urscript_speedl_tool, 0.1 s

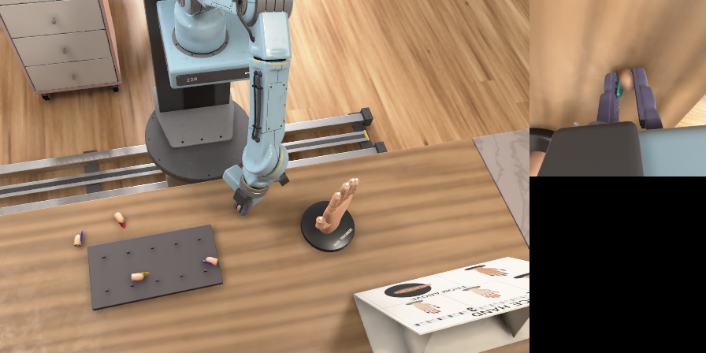R 56 1111 539, -19 96 -19, -69 1 73, 16. Base. Camera 1129, 9 87 49, 100 -10 0

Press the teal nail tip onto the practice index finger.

speedl(in_tool([0.000, 0.000, 0.000, 0.00, 0.00, 0.00]), a=5)
rq_move(254)
set_base([0.000, 0.000, 0.00])
